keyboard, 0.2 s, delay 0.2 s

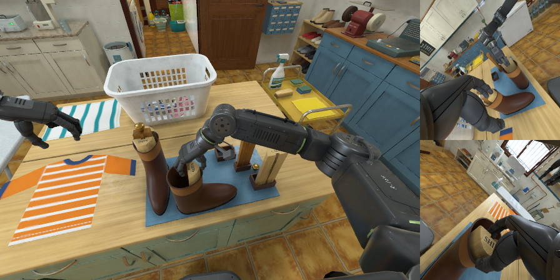R -55 461 287, 0 100 0, -97 0 -24, 50, tips 13 7 105, 20 71 106, 6 70 105, -8 34 53, -18 33 47. L -354 298 268, 0 100 -1, -89 0 -47, 52, tips 13 -7 105, 20 -72 105, 6 -72 105, -8 -34 55, -18 -33 50. Base. Head -6 48. Camera 717, 0 74 67, 100 0 0

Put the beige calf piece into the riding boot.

R> r12 x1 little 1 0 2
